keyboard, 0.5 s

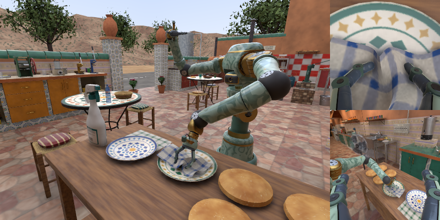R 63 -139 988, 16 7 -98, -99 -1 -16, 83, tips 0 -50 96, 0 49 97. L 62 350 520, -38 82 -43, -74 0 67, 34, tips 0 28 97, 0 -17 96. Camera 1167, 0 28 96, 100 0 0

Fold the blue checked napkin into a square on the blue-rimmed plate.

L> r1 z23 thumb 0 7 -1 index 0 -16 1
